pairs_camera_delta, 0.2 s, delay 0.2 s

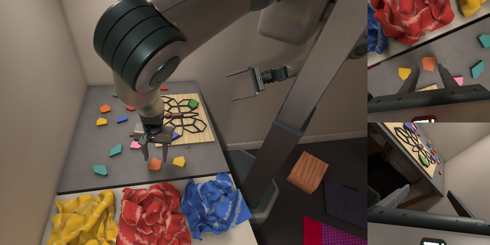R 269 -198 1140, -93 24 27, -23 -97 5, 128. L -111 140 800, -5 71 70, -100 -9 3, 61. Base. Camera 691, 5 -72 -69

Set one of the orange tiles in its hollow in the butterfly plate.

R: position x=+0 y=+0 z=+0 | L: position x=-3 y=+14 z=-1 rotation rx=-0.2 ry=-0.3 rz=-0.1 | base forward=+0 left=+0 turn_left=+0.0
